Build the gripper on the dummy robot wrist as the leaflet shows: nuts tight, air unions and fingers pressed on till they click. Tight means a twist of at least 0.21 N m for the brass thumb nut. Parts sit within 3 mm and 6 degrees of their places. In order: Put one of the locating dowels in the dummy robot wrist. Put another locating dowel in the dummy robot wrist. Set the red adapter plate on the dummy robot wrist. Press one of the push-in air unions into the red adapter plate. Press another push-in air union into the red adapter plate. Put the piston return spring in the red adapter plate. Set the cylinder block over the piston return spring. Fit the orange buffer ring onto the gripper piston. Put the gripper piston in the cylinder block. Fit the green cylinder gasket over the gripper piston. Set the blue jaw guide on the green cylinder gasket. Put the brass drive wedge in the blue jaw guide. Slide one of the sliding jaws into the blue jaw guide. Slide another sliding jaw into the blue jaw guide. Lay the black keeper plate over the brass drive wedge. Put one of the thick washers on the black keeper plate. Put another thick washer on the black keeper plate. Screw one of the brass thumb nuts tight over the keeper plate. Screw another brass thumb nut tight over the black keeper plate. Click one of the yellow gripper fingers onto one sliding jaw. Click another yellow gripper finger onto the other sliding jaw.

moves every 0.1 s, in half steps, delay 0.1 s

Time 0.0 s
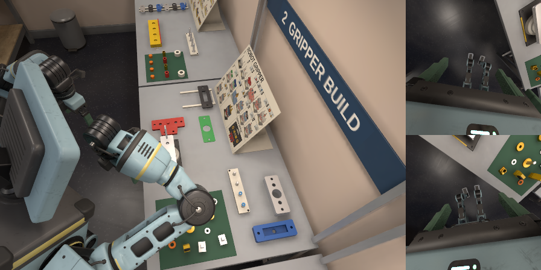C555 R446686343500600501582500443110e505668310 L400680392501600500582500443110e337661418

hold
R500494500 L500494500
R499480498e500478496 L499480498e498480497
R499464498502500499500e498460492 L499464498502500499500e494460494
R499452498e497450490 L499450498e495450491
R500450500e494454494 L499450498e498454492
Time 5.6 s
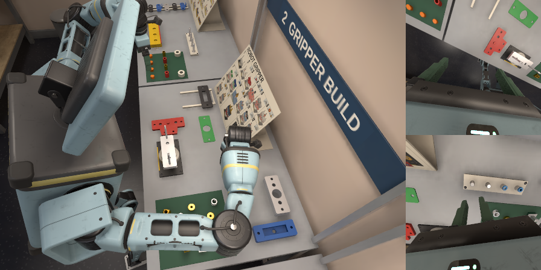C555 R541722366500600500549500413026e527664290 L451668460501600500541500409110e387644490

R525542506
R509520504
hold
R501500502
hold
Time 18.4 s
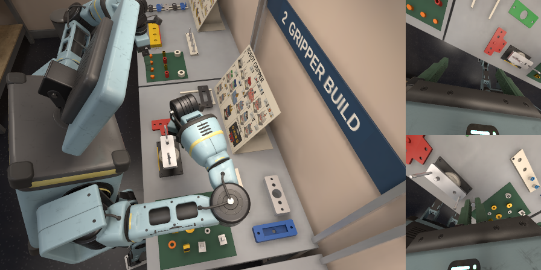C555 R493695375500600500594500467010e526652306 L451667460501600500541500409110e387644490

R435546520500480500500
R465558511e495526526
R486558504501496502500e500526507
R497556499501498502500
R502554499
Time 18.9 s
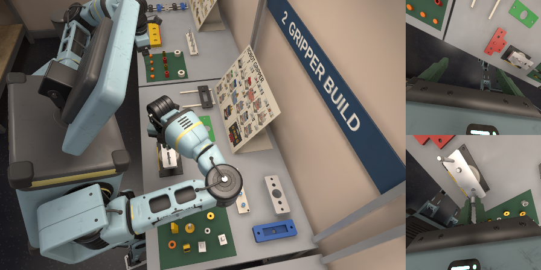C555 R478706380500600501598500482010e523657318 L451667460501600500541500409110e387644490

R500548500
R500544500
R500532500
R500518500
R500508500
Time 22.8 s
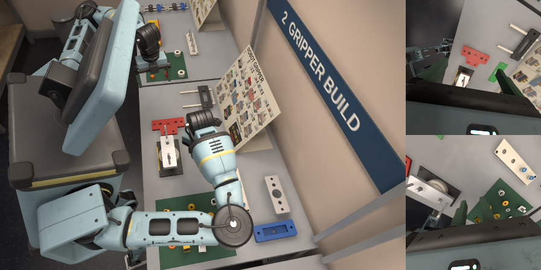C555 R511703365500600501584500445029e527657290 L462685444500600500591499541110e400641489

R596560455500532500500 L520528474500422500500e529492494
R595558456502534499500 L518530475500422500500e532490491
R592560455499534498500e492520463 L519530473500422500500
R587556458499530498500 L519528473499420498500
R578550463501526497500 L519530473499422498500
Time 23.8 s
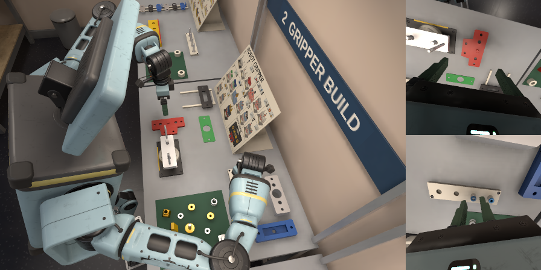C555 R550729346500600500550501413029e524668273 L471701431500600500484500599110e417639485

R498500501500500500500 L500500500500500500500
hold
hold
L500520500
L500544500
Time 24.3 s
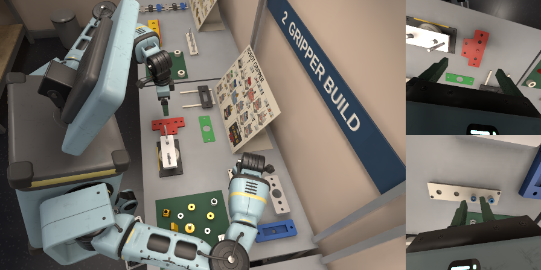C555 R550729346500600501549500413029e524668273 L471701431500600500483500599110e417639485

L500560500
L501564502501500497500e508526502
L500560500e511522498
L500554500e511522498
L502548499
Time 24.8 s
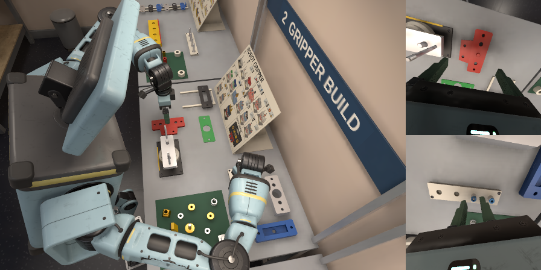C555 R550729346500600500549500413029e524668273 L472716431501600500483500599110e420646486

L500546500
L500538500
L498538501
L498540501
L500540500
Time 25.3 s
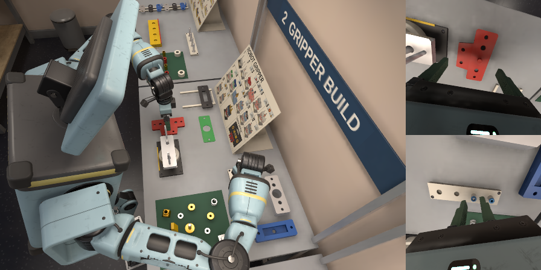C555 R550729346500600501549500413029e524668273 L472728431501600500483500599110e422652486

L500540500
L500540500e511516496
L500538500e511514496
L500534500e508514498
L500520500
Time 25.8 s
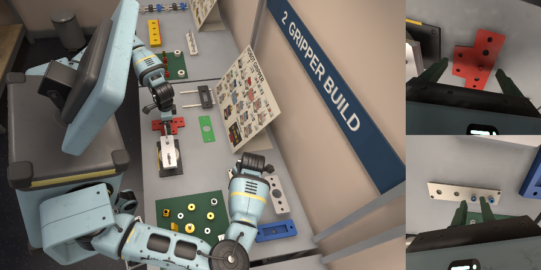C555 R550729346500600501549500413029e524668273 L472739431501600500483500599110e424657485

L500508500
hold
L500500500500500500460
L500500500500500500460
L500500500500500500460
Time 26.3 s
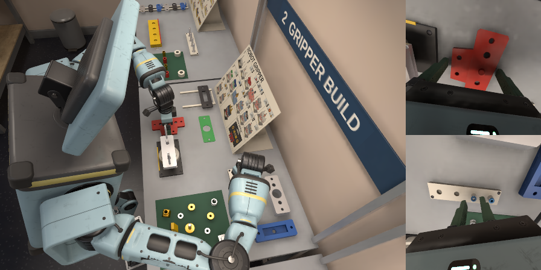C555 R550729346500600501549500413029e524668273 L472741431502600500483500599103e425658485

L500500500500500500490
L500496500500500500490
L500482500500500500490
L500464500
L500452500
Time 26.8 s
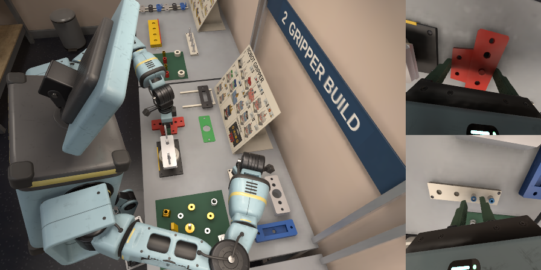C555 R550729346500600501549500413029e524668273 L472740431501600500483500599094e424657485

L500448500
L500464500
hold
hold
hold
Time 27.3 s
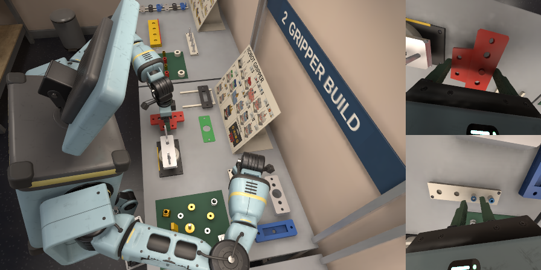C555 R550729346500600501549500413029e524668273 L472731431502600500483500599094e422653486

L502474499
L502446499
L500416500e486456499
L501396497500504500500e485446497
L503388485500518500500e495446491
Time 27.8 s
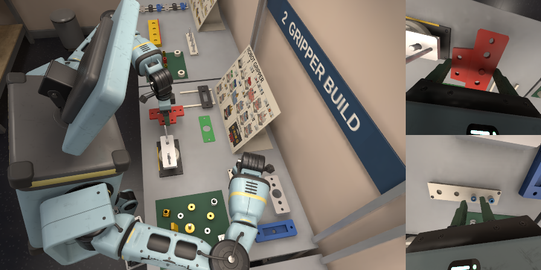C555 R550728346500600501549500413029e524668273 L472717431502600500483500599094e420648486

L500396468501534502500e512448486
L501428446501556502500e532458476
L499470431501572502500e551478472
L499490427500578500500e559488470
L499498427500578500500e560494467
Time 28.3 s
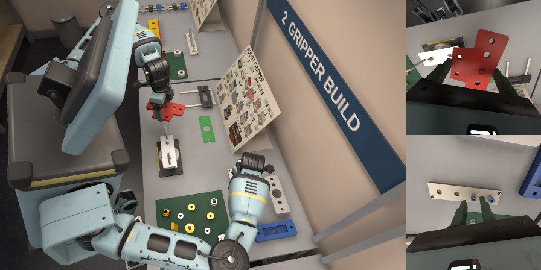C555 R550729346500600501549500413029e524668273 L472699418501600501530499595094e425637481

L499498427500578500500e561494462
L499498427500578500500e561494457
L499498427500576500500e560498456
L500500428498576501500e557502455
L499504436498568501500e551504453
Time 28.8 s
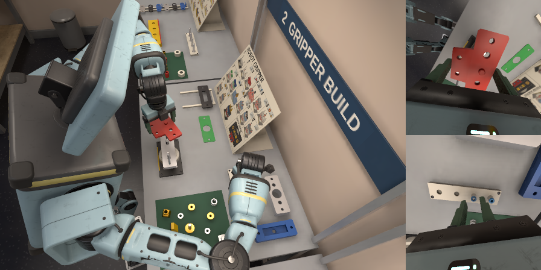C555 R550729346500600501549500413029e524668273 L471699398501600501587499550094e442635470

L500504444500558500500
L499508466500534500500
L498510489500512500500
L500506500
hold
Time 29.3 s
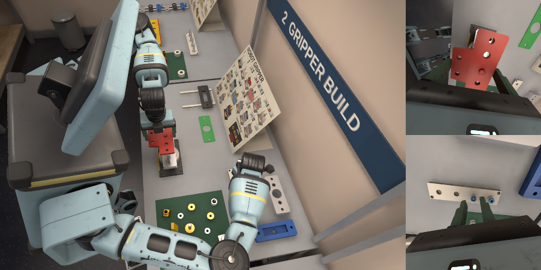C555 R550729346500600501549500413029e524668273 L471701388501600501599499516094e452637462

L500498500
hold
L500498500
L501504502497500499500
L503510501
L503512501497500499500
L502510499
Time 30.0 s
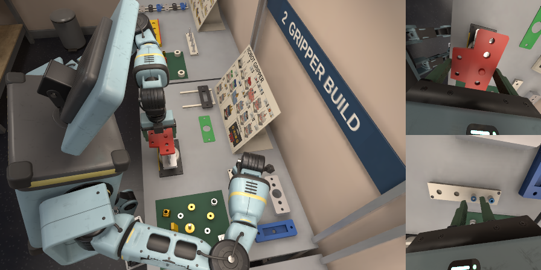C555 R550729346500600501549500413029e524668273 L471703388501600499599499517094e452638463

L500514500
L498520501
L498530501
L500542500
L499552498
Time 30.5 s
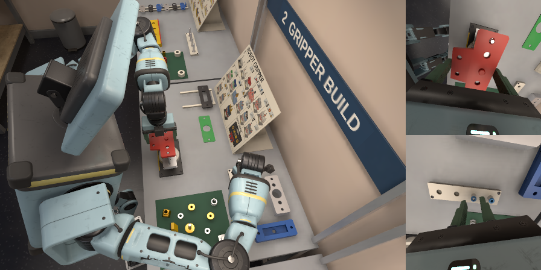C555 R550729346500600501549500413029e524668273 L471708389501600499599499517094e452642463

L500554500e510528497
L500552500e509524495
L497546499
L497534499
L498524501
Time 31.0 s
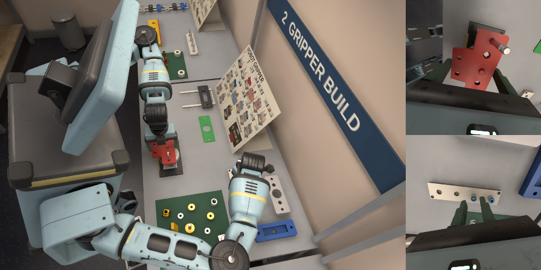C555 R550728346500600501549500413029e524668273 L472723388501600499599499517094e455650462

hold
hold
hold
L500500500500500500514
L500500500500500500508
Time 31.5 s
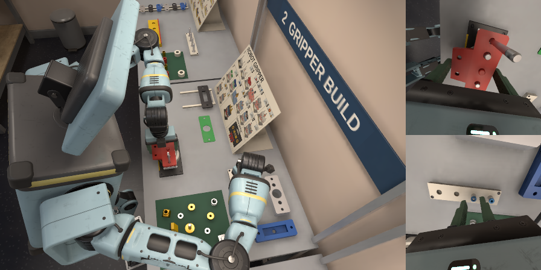C555 R550729346500600501549500413029e524668273 L472726388501600499599499517094e455652462

hold
L500500500
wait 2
R499516498
R499530498
R499536498
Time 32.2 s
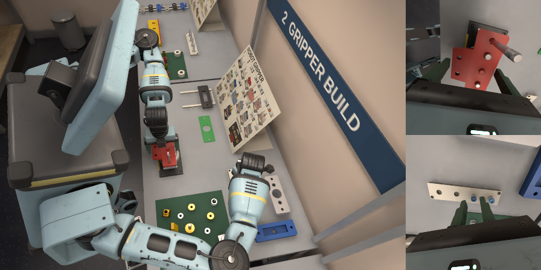C555 R550730346500600501549500413029e524669273 L471726388501600499599499517102e455652462

R500530500 L500500500
R500520500
hold
hold
R500498500500500500471
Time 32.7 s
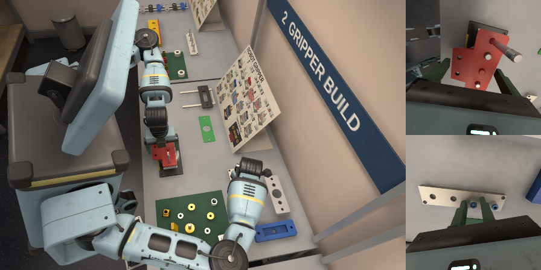C555 R550736346500600501549500413029e524672274 L471726388501600499599499517102e455652462

hold
hold
hold
R500498500
R500482500
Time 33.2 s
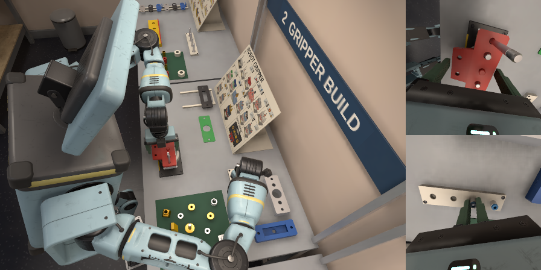C555 R550736346500600501549500413013e524672274 L471726388501600499599499517102e455652462

R500466500
R500454500
R500452500
R500466500
hold
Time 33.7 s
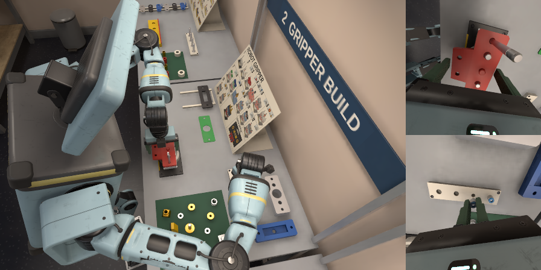C555 R550727346500600501549500413013e524668273 L471726388501600499599499517102e455652462

hold
hold
R481488511500494500500 L500484500
R460476523500486500500 L500464500
R439462534500478500500 L500446500
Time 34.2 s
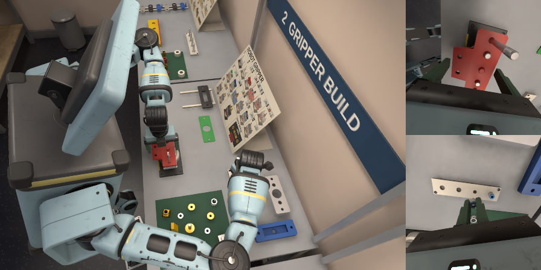C555 R547724347500600501552500415013e524667273 L472724388501600499599499517102e455651462

R420454542500474500500 L499434503
R412448547500470500500e509472532 L499414510
R407446550500468500500 L495406526e462442522
R407444550501468502500 L486428559
R407442550501468502500 L481460590
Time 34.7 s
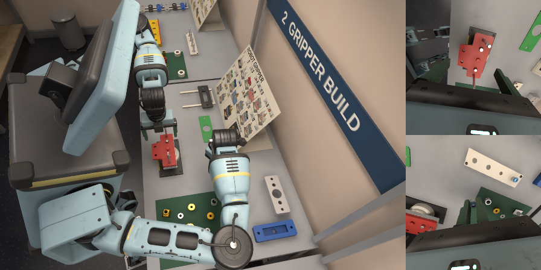C555 R525711359501600501573500432013e526661280 L471702393502600499599498517102e450640465

R405444551498466501500 L476488609501500502500
R405446551498466501500 L475500615
R403454552500468500500 L475512612e388526562
R401462553501466502500 L474522610e386530551
R397478554501464502500e485478592 L475530607e391534539
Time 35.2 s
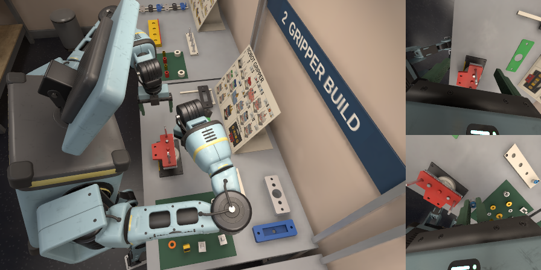C555 R498697373501600501591499458013e527654299 L464701422501600499599499517102e422643484

R395494555498464501500 L477534606e396538529
R395496557500464500500 L479532598e406532518
R395504555501464502500 L481534586e420526510
R411518546503470501500 L486526564e448520503
R432540535500476500500 L491522540e468512500
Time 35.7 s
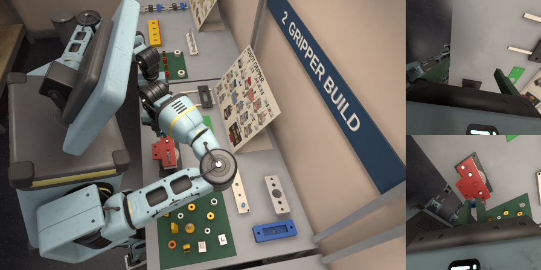C555 R470695388501600501600499490013e520650326 L458709448501600499599499517102e395652491

R460558519498486501500 L494516517503500501500
R483550510503494501500 L501500506
R496556500
R499552498
R499548498
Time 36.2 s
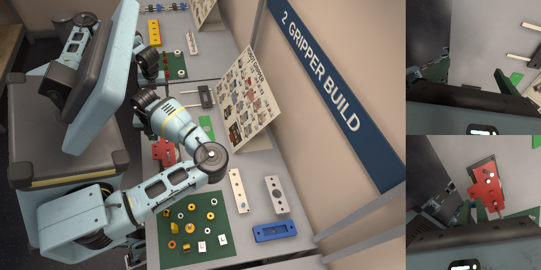C555 R463710392500600501600500499013e516656336 L457712452501600500599499517102e391654491

R500540500
R500528500
R500516500
hold
hold
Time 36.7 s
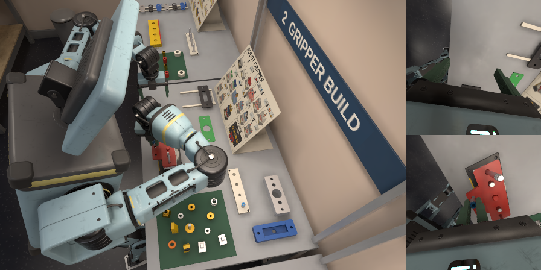C555 R462718392500600501600500499013e516662336 L457712452501600500599499517102e391653491

hold
R500502500499498498500
R500506500496498498500
R500510500497500499500
R498512501
R500514500
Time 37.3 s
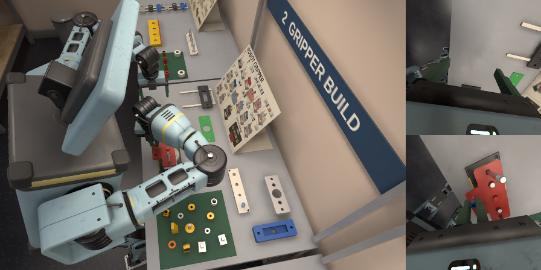C555 R462719392501600499600499500013e515662337 L457712452501600500599499517102e391653491

R499514498
R499514498501500495500
R497512499502500492500
R498510501500500493500
hold
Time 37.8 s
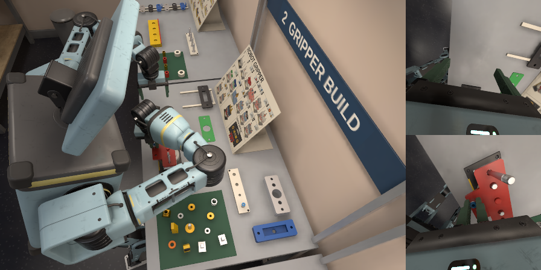C555 R462722392504600501600496499013e514663338 L457712452501600500599499517102e391653491

hold
R500498500500500507500
R500492500499500510500
R500490500498500508500
L500498500
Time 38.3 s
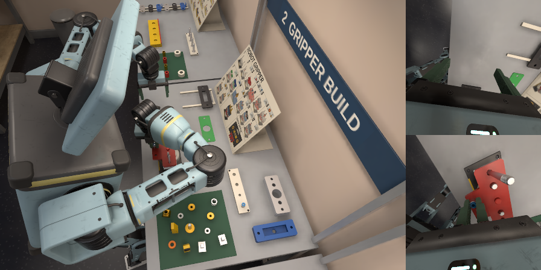C555 R462722392502600500600498499013e515663337 L457712452501600500599499517102e391654491

hold
R500498500
hold
R500502500
R500504500
R500504500
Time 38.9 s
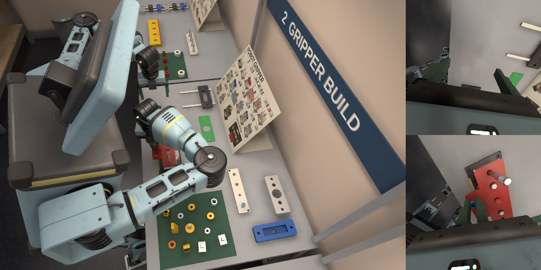C555 R462722392500600499600500499013e515664336 L457712452501600500599499517102e391653491

R500500500499500498514
R500500500500500500510
hold
hold
hold
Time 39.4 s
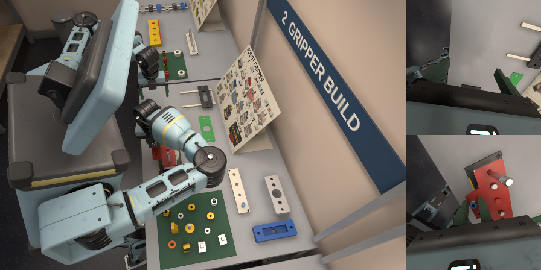C555 R462722392501600499600499499023e515664336 L457712452501600500599499517102e391653491

hold
R500482500
R500458500
R503434501
R508418498502502499500
R536416479502512499500
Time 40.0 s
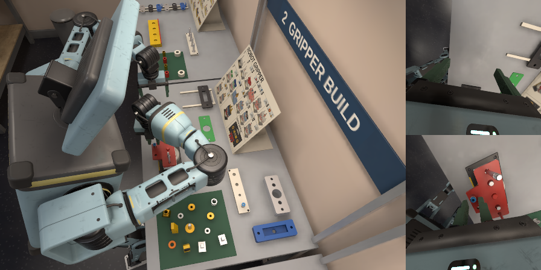C555 R462714392500600500600500500023e515659336 L457712452501600500599499517102e391653491

R566428459500522500506
R593458441498532501500
R606486431498536501500
R610500431500536500500
R608502432500536500500
